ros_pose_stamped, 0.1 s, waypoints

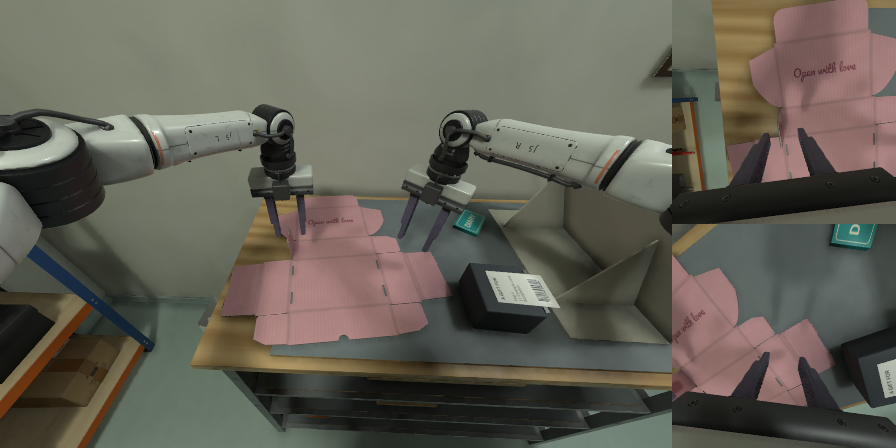R 563 -188 99, -8 14 -99, -61 -79 -6, 52. L 600 114 97, 0 0 -100, 10 -99 0, 51. Base. Head 0 42. Camera 153 0 517, 74 0 -67, 0 -100 0
right_pose: {position: {x: 0.5626, y: -0.1882, z: 0.0989}, orientation: {x: -0.944, y: 0.322, z: 0.058, w: 0.052}}
right_gripper: {position: 0.0524}
left_pose: {position: {x: 0.6000, y: 0.1138, z: 0.0965}, orientation: {x: -0.999, y: -0.050, z: -0.001, w: 0.001}}
left_gripper: {position: 0.0505}
base: {forward: 0.0000, left: 0.0000, turn_left: 0.000}
head: {pan: -0.001, tilt: 0.734}

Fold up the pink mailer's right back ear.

right_pose: {position: {x: 0.5952, y: -0.1944, z: 0.0830}, orientation: {x: -0.989, y: 0.144, z: 0.025, w: 0.027}}
right_gripper: {position: 0.0124}
left_pose: {position: {x: 0.5814, y: 0.0985, z: 0.0905}, orientation: {x: -0.981, y: -0.189, z: 0.022, w: -0.024}}
left_gripper: {position: 0.0905}
base: {forward: 0.0002, left: 0.0000, turn_left: 0.000}
head: {pan: -0.008, tilt: 0.728}
